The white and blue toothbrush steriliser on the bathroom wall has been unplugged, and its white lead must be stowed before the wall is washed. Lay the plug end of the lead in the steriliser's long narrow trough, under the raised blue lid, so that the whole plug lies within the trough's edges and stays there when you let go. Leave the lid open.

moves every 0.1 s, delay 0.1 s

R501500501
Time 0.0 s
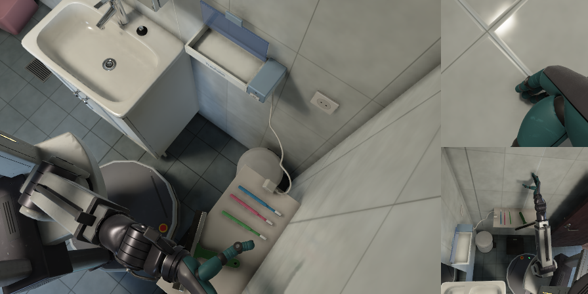C574 R516641233597493525522471407093t515490622i521603619m504605623r487605619l472602598e444672253

hold
Ri501500500r500493502l500498501
Ri502500500m501500500r500464501l501481507
Rm502500500r501442485l504457503
Rm502500500r503440464l508440482
Ri501500500r504463462l509453467
Rr503485473
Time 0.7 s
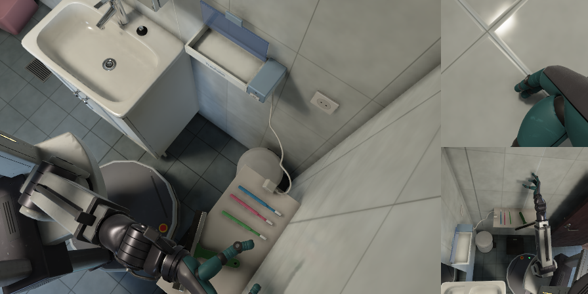C574 R516641233597493525522471407093t515490622i523603619m506605623r489546606l476557601e444672253

Rr501498490l503494488
Rr500499495l502498494
R504502507500502502500t500504500i500497501m500496500r500499497
R508505516500504505500t500507500i500494502m500493500
R511512526500507508500t500510500i500491503m500490500
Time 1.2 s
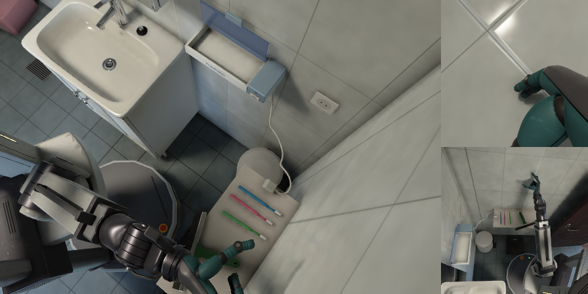C574 R517642234597494524521471407093t515491622i524603619m506604623r491532579l482532571e445672255

R514519534500509511500t500511500i500492502m500489500r500500499
R514527538501511512500t500511500i500491502m500489500
R514534538501512513500t500511500i500491501m500489500
R513539536502512513500t500509500i500491501m500495500
R512542533502511513500m500495500
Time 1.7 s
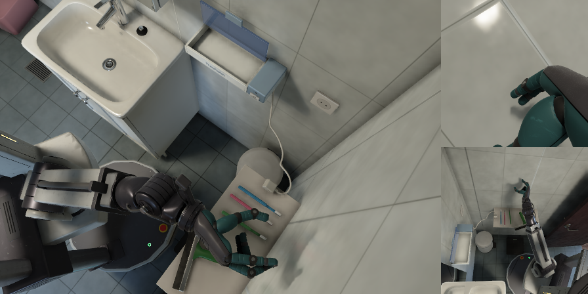C574 R523655251599513506509475404066t515507622i524589623m506587623r491531578l482532570e451674276

R511545531502510512500t500499500i500496500
R511546529503510511500t500499500
R510547527504510511500t500501500
R510548526504510511500t500504500m500497500r500500499
R509549525504510511500t500512498i499495500m500493499r500499496l501500497
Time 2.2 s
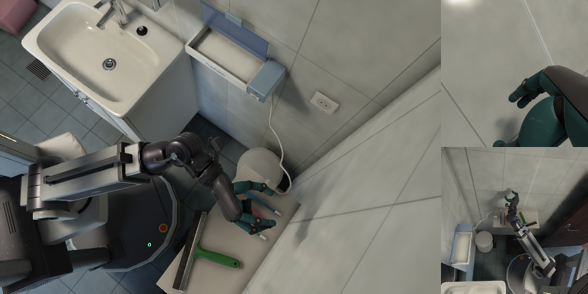C574 R528680267594533487494481402056t515512622i524582623m506583623r491531578l482532570e460685297

R509549524504509510500t500501500i500499500m500499500r500500499l500501500
R508549522504509510500t500497500i500501500m500502500r500500501
R508550521505509510500
R508551521505509509500m500502500
R507551520505509509500i500501500l501500501
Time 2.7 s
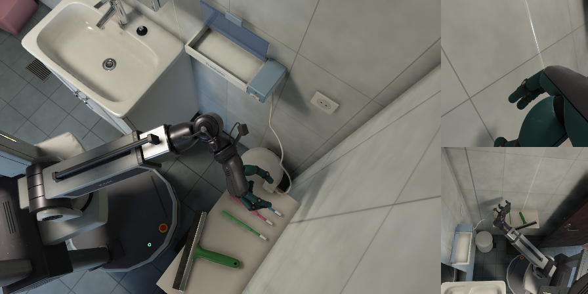C574 R531708280582550474478485403052t515514622i524581623m506581623r491531578l481533570e472698313

R507550520505509509500
R507550519506509508500
R506551518506509508500
R506551518506509508500
R506546517505508507500
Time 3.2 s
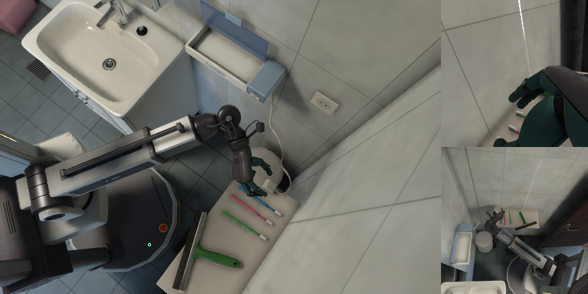C574 R534737290569564466463490407054t515513622i524582623m506582623r491531579l482533571e484714325

R505539514505507506500
R504529510504505505500
R503520506503503503500
R501511503502502502500
R501504501
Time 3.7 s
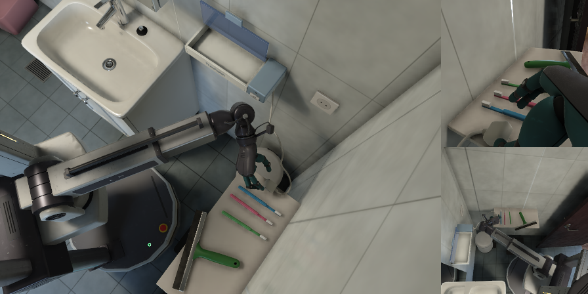C574 R535756297558572463453493412054t515513622i524582623m506582623r491531579l482532571e494726332

hold
hold
hold
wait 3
R505507496
R510515493t500501500m500498500
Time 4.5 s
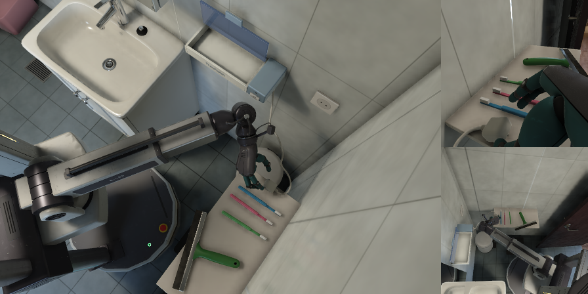C574 R535757297557573463453493412054t515513622i524582623m506582623r491531579l482532571e494727332

R512520492t500504500i500496500m500495500
R512520491
R510516493t500504500i500496500m500495500
R507511495i500496500m500495500
R504506497i500495500m500495500
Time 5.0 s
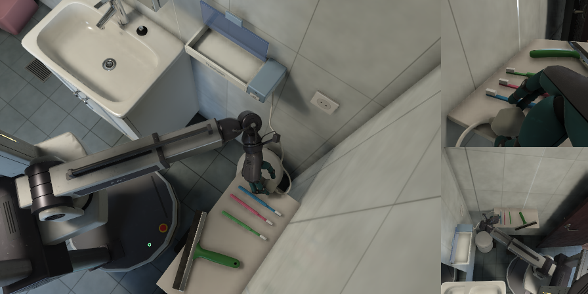C574 R541766293557573463453493412045t515517622i524578623m506577623r491531579l482532571e499734329

Rt500501500i500494500m500495500
Rt500502500i500494500m500495500
R500500500t500504500i500494500m500495500
Rt500505500i500494500m500495500
Rt499500500i500495500m500495500
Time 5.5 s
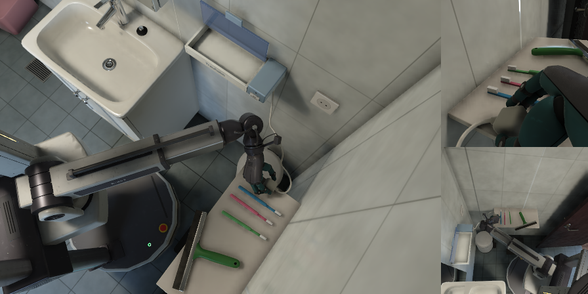C574 R542768293557573463453493412035t515520622i524570623m506569623r491531579l482532571e500736328

R501499500t501516496i499491498m500493497r500500497l501500499
R500491501t503533488i498484495m500486493r500499496l501499496
R498481502500499500500t506545479i497478493m499480490r500499496
R496472504499497499500i497478493r500499496l502499496
R494467506499495499500i497477492m499479490r500499496l502500496
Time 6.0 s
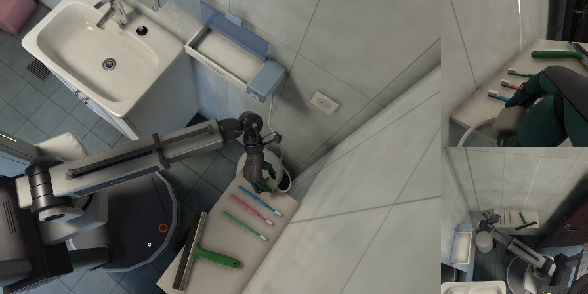C574 R541764293558573464453493412030t515522622i524567623m506566622r492531576l482532567e500732328

R494473506500495499500i497476492r500499496l501500496
R496481505500495499500r500499496l501499496
R498490503t506543479r500499496l500499496
Rr500499496l500500496
Rr500499496
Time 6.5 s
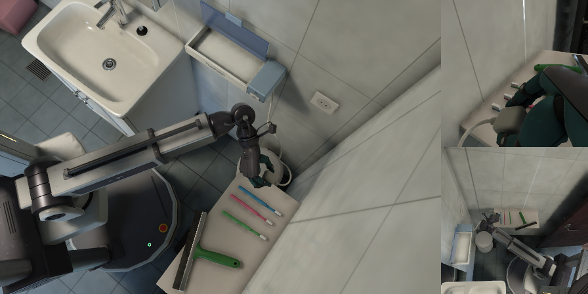C574 R539751296561572468461493408029t515522622i523567623m508566622r492529570l483530561e493722329

R501501500r500500496l500500498
hold
Rr500500497
R498497504500498500500
R494493512499494500500
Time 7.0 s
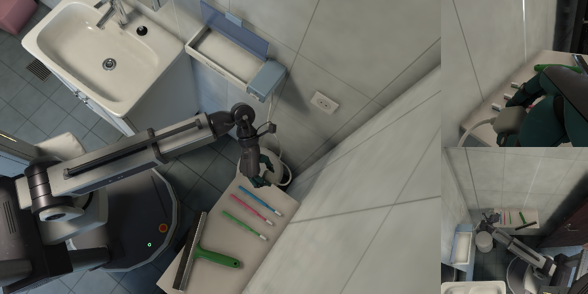C574 R539751296562572468461493408029t515522622i523567623m508566622r492528565l483531557e493722329

R490488521499489500500
R486483529499486501500
R484480534499483501500
R483480536498482501500
R483479536498482501500
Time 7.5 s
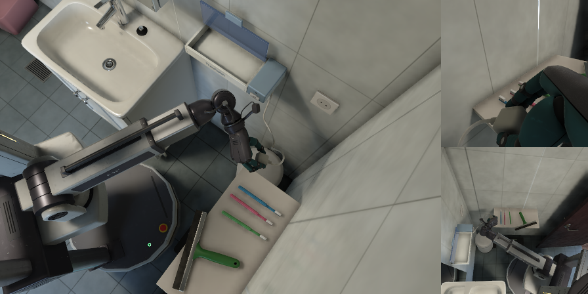C574 R532743311567572482484490402029t515522622i523567623m508566622r492528565l483531557e480717335

R483479537499482500500
R483479536499482500500
R483480536498482500500
R483480537498481500500t507543479i498477493m497478490r500501498
R484479537499481500500
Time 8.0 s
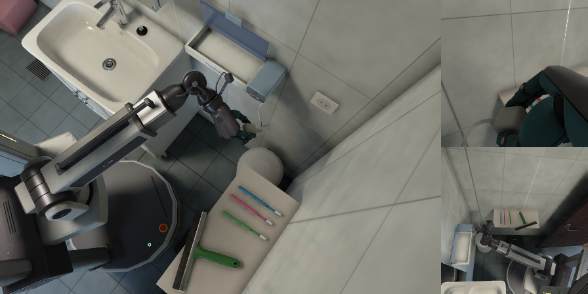C574 R521731332569572503518486403029t515522622i523567623m507566622r492528565l483531557e461709343

R484479536499482500500
R484479536499482500500m502480491
R484480536499482500500
R484480536499481500500
R486481537499481500500
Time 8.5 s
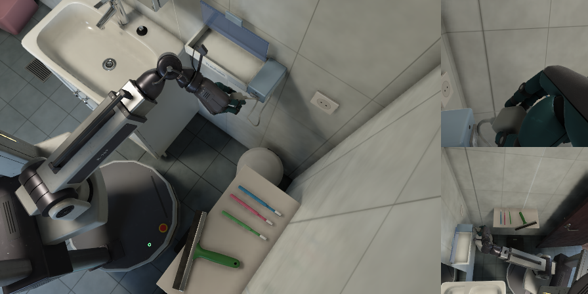C574 R511720353564573523550483415030t517522622i524567623m506566622r492529564l483531557e447700348

R488483539498482501500
R490487540497482502500
R494493542497481502500
R498498542496482503500
R501503543495483505500
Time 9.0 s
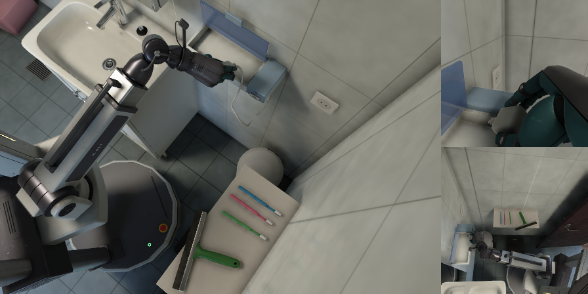C574 R505713376552576539576480438030t516522622i525567623m507566622r492529564l483531557e441693354

R504510541494485506500
R506517538492487506500
R506525529492490507500
R506532517493495507500
R505531507496498505500
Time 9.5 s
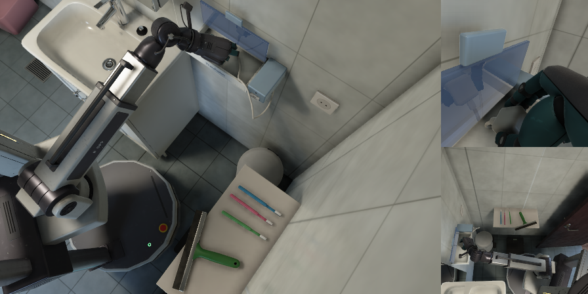C574 R506722396533587537590482460030t516522622i525567623m507566622r492529564l483531557e447693367

R504524501
R503518499499500501500t502524492i498488497m499489496
R504511499499501501500t501500500i499500500m500499500r500500501
Rt500499500i500501500m500500499r500500501
Ri500501500m500501500r500500499
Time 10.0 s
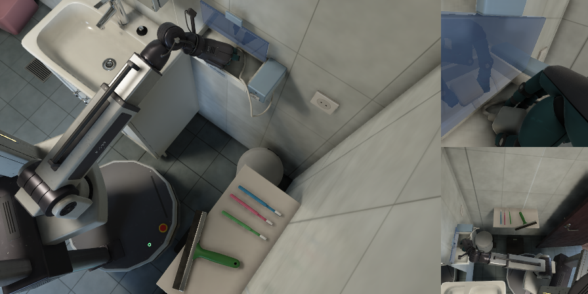C574 R506731397530589534591484461033t516519622i525567623m507567623r492529565l483531557e449700369

Rt500501500i500501500m500501500r500500499
Rm500502500
Rt501498499i500504500m500505500r500500501
Rt501497499i499508499m500508500r499500503l500499505
Rt500494499i499512499m499510500r499499506l500501508
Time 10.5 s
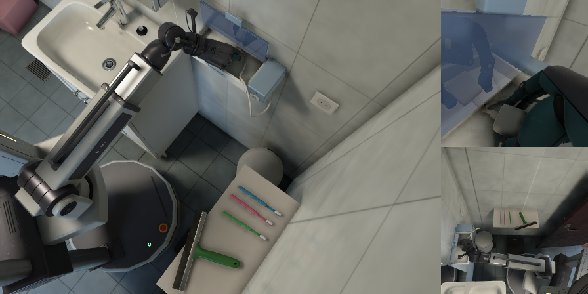C574 R506732397530589534591484461040t516517622i525572623m507571623r493529565l483530557e449700369

Rt500492500i499512500m499511500r499502508l500501506
Rt499494500i499506500r500502506l500502508
Rt499499500r500502505
Rt499502500i500499500l500501505
Rr499501502
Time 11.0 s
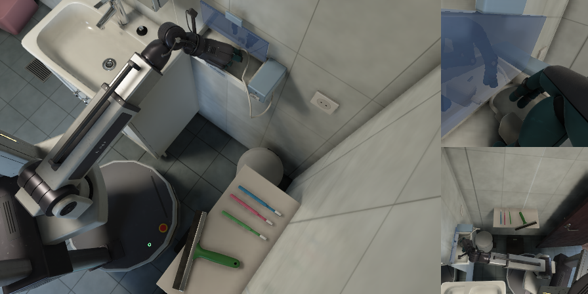C574 R506732397530589534591484461058t515510622i523584623m506583623r492531576l482532568e449700369

Rl500501502
Rr500500501
hold
R500496499t500496500i500504500m500504500
R499487497501500500500
R497478494502500499500
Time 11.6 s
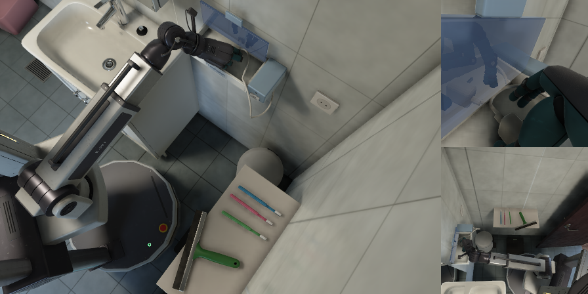C574 R506730397530589534591484461061t515510622i524585623m506585623r492531578l482532570e449700369

R495469491503500497500
R491466485505500496500
R485467477508500494500
R481472473509500492500
R481476473508500492500
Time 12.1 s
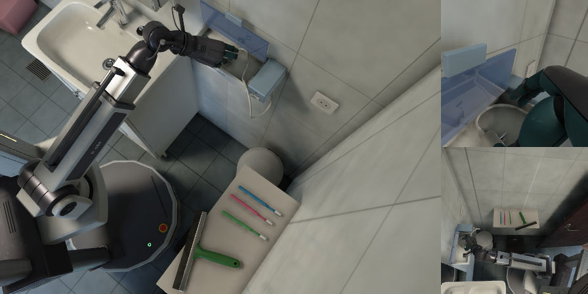C574 R500713389537583543589481459064t515508622i524587623m506587623r492531578l482532570e443690361

R486482479507500494500
R491488485505500496500
R496493491503500497500
hold
hold
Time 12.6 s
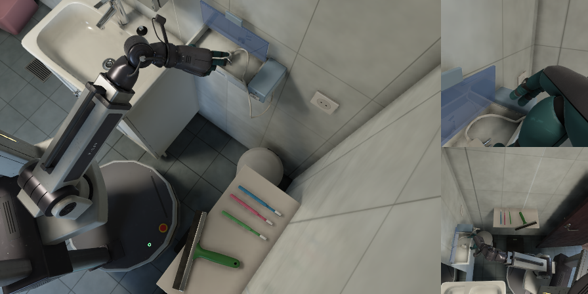C574 R494705381544574550587477457064t515508622i524587623m506587623r492531578l482532570e433689348

hold
hold
hold
hold
hold
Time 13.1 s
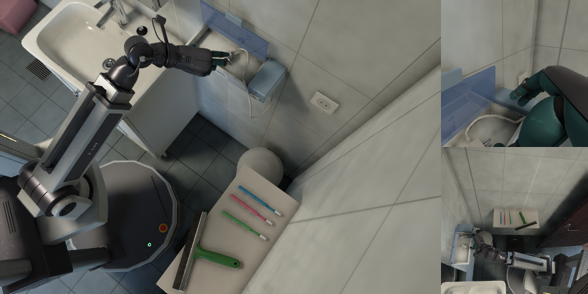C574 R495706381544574550587477457064t515508622i524587623m506587623r492531578l482532570e433689348

hold
hold
R501500499
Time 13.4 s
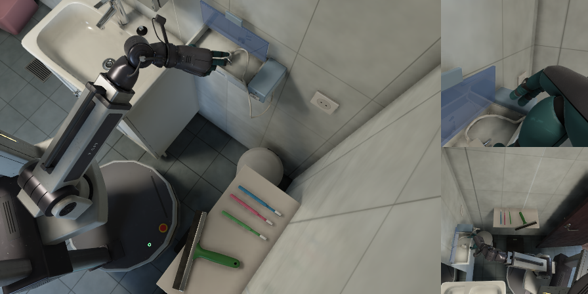C574 R495706381544574550587477457064t515508622i524587623m506587623r492531578l482532570e433689348

done
